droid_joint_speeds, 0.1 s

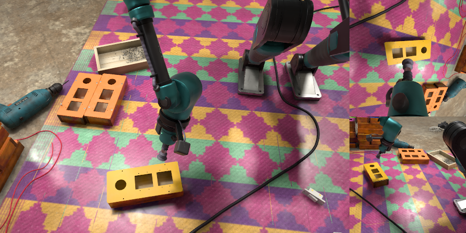R joints 94 55 -100 77 -152 36 37, 470 -370 168, 39 -22 -90, 41 -83 38, 40. Torso joints 6. Camera 761 -303 723, -60 -7 -80, -11 99 -1

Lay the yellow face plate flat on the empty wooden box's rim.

[-0.01, 0.01, 0.06, 0.03, -0.12, 0.05, 0.08, 0.00, 0.000]
